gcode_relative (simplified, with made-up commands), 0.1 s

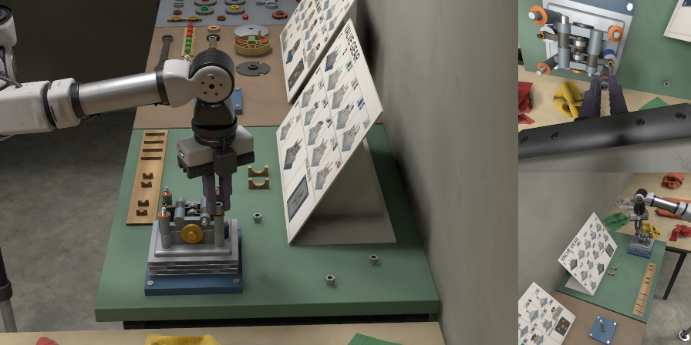R 695 -376 143, 0 0 -100, 90 43 0, 13. Base. Camera 749 -1532 890, 1 86 -51, 100 -2 -1

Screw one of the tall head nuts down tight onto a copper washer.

G91 G1 X0.0 Y0.0 Z0.0 A-0.1 B-0.1 C-12.1 S0.0
